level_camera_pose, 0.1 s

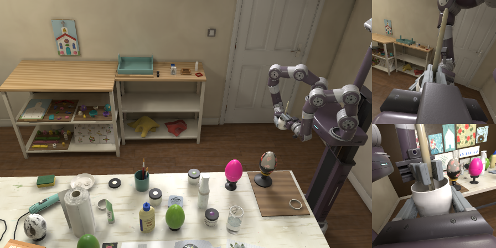R 722 1210 1666, -8 3 -100, -100 -1 8, 73. L 719 1149 1691, -34 0 94, 94 0 34, 10. Base. Camera 1407, 3 59 80, 100 -5 0
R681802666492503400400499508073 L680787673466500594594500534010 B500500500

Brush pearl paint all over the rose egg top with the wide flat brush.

R681802667492503400400499508063 L679787672466500594594500534000
